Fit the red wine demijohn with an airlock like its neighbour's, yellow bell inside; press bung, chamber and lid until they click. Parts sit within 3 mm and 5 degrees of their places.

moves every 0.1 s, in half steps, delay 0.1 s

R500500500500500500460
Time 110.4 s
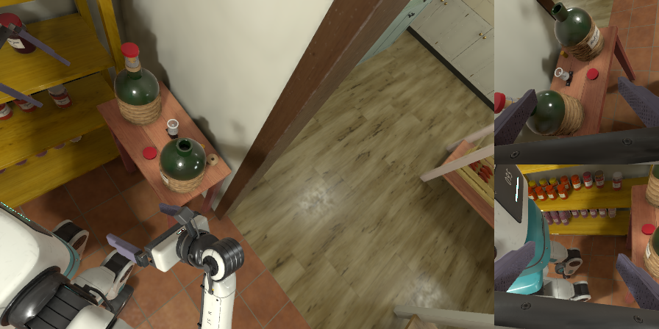C562 R474666282433565534567535565128e518667199 L403671376574567496457542420128e312685359

R502512501501502498460
R503528503501502498460
R508550507504506495460
R515572513507510492466
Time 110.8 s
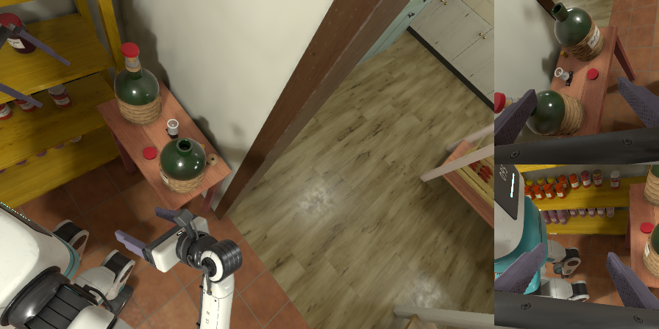C562 R475670282434566536569534564088e518670199 L403671376574567496457542420128e312685359

R526584522511512491500
R535590533512516489500
R545588542513518485500e467562487
R554580548515520483500e468546485
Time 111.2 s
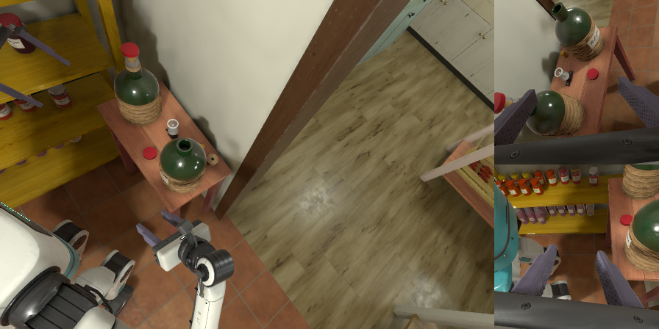C562 R481689288443567548577524559062e512688197 L403671376574568496457542420128e312685359

R559574552513520485500
R562568557513520485500
R565564562513520485500
R566558564512518486500
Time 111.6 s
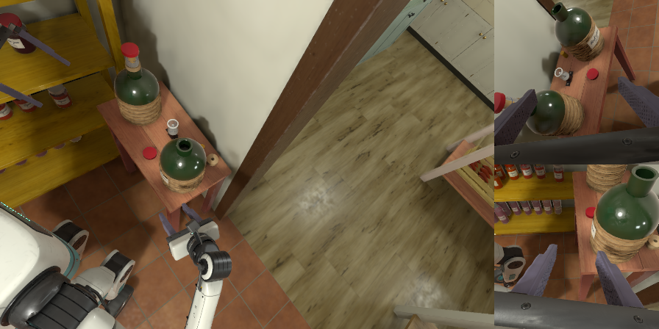C562 R492704299457566561586510550062e506696194 L403671376574568496457542420128e312685359

R567554567509514489500
R565552568505508494500
R564548570503504497500
R563546571e530498556
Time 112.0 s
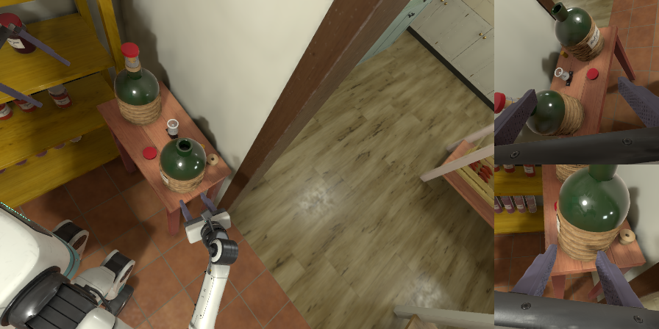C562 R508718315468565569591501542062e509696198 L403671376574568496457542420128e312685359

R561542573e522520572
R559542576
R556540579
R552538583501504498500
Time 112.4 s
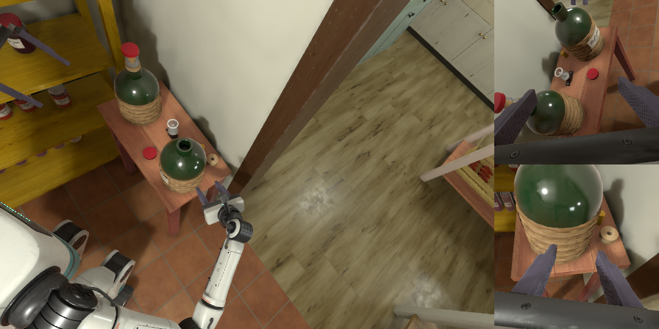C562 R520727330468565569591501542062e514699215 L403671376574568496457542420128e312685359

R545540585
R537540588
R524538585
R511536579
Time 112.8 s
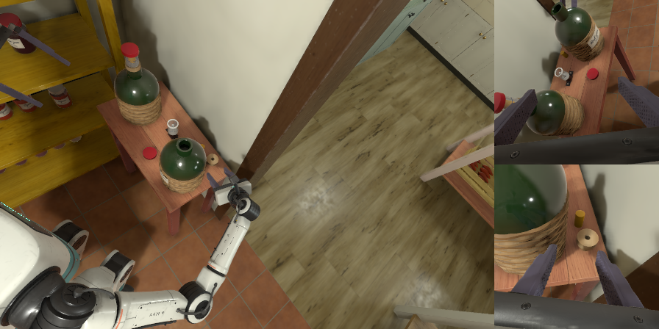C562 R529738351468564570591500541062e514704236 L403671376574568496457542420128e312685359

R501530562
R497522543
R499512523
R501504508
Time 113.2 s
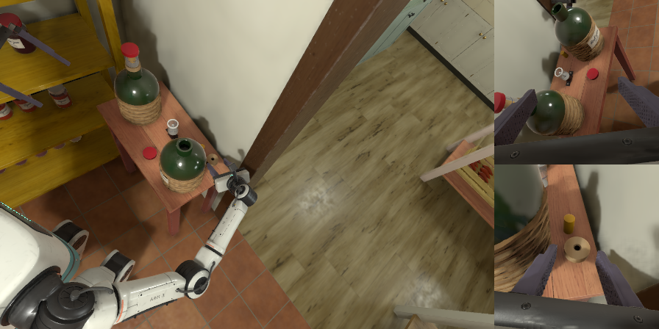C562 R529744363469565570591500541062e511705251 L403671376574568496457542420128e312685359

R500500500500500500500
R500500500
hold
R500500500500500500497
R499504504
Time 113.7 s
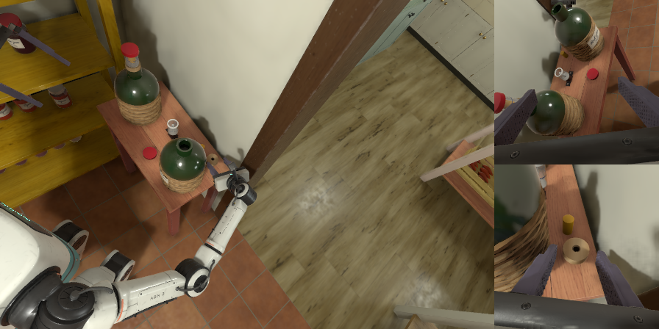C562 R529745363469565570591500541062e511705252 L403671376574568496457542420128e312685359

R496512510
R493520517
R490524523
R490526526
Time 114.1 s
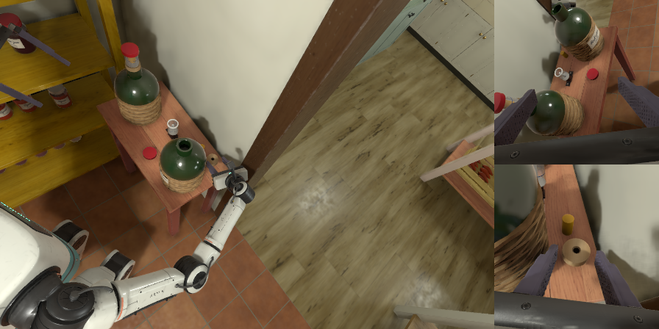C562 R528748366469565570591500541059e510706254 L403671376574568496457542420128e312685359

R490528526
R491526522
R494518519500500500460
R497510513500500500460
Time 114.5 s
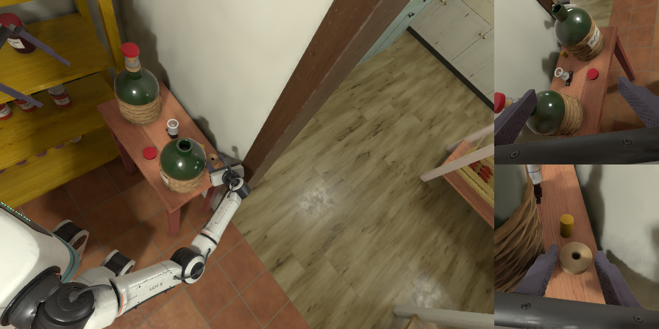C562 R526754372469565570591500541059e507706260 L403671376574568496457542420128e312685359

R498506506500500500460
hold
hold
R500502500500500500460
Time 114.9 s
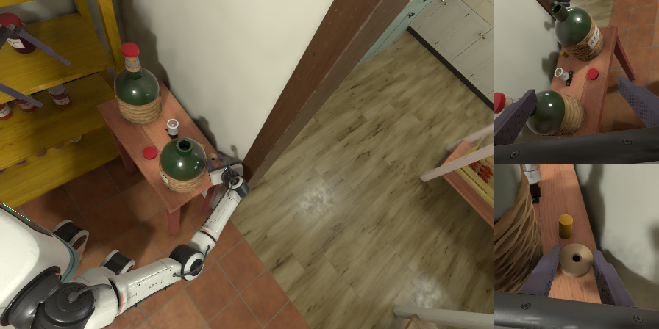C562 R525755373469565570591500541050e506706262 L403671376574568496457542420128e312685359

R500500500500500500490
R500500500500500500490
R500500500500500500490
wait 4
R500488497
R502474491500502500500
R511472475
R517476456502502501500
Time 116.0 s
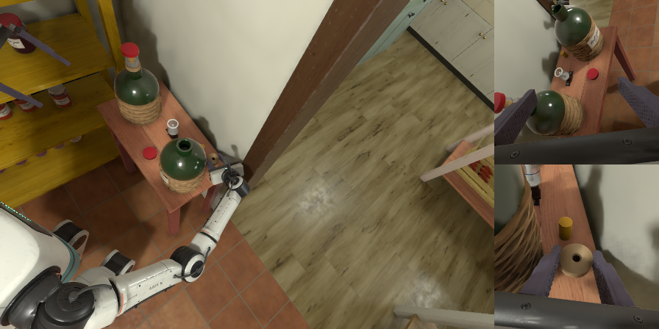C562 R525753372469565570591500541050e507706260 L403671376574568496457542420128e312685359

R527472439502504501500e514508438
R532464427500506500500
R528450434500506500500
R522434450500506500500
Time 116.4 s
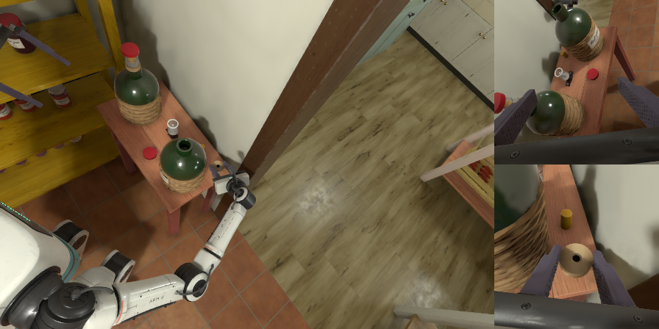C562 R531745359472564571593500537050e511707247 L403671376574567496457542420128e312685359

R511418472499508502500
R499408489499508502500
R492404503500510500500
R484406512502510501500
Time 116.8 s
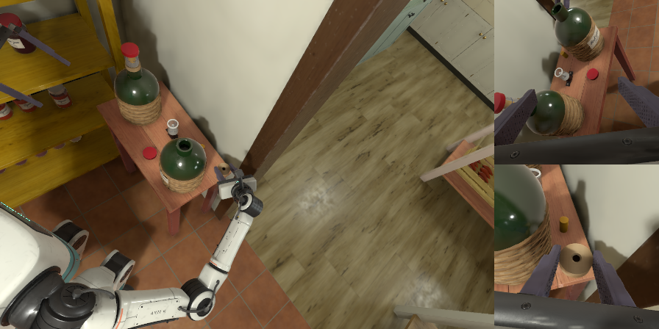C562 R534728352476565573595500531050e516701238 L403671376574567496457542420128e312685359

R474406520502510501500e510480519
R470410525500510500500
R462414528500510500500
R455418527502508501500
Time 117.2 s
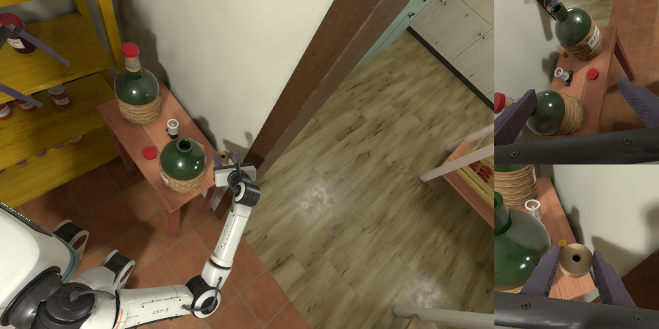C562 R529707356482565574597500523050e519696241 L403671376574568496457542420128e312685359

R446422525502508501500
R438428522500508500500
R427440516500508500500
R421456505502508501500
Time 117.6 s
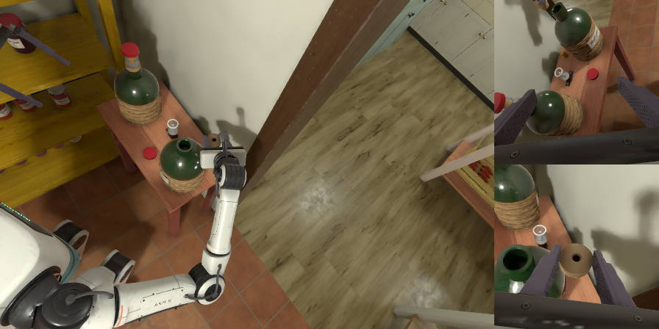C562 R517690361488564575599500516050e520690250 L403671376574568496457542420128e312685359

R420476494502506501500
R430492486500504500500
R447502485
R465506485
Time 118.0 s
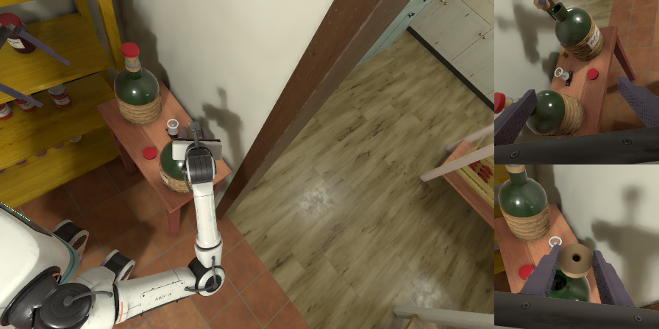C562 R500683360492564576599500511050e519689254 L403671376574568496457542420128e312685359

R484504491e496508502
R496502499
hold
R500500500500502500500
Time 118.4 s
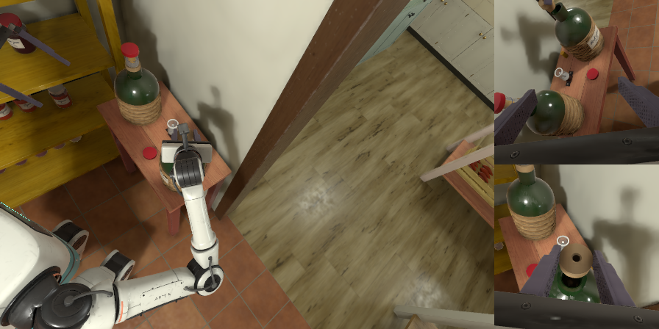C562 R495684359492564576599500511050e519691254 L403671376574568496457542420128e312685359

hold
hold
R501502490
R502506480
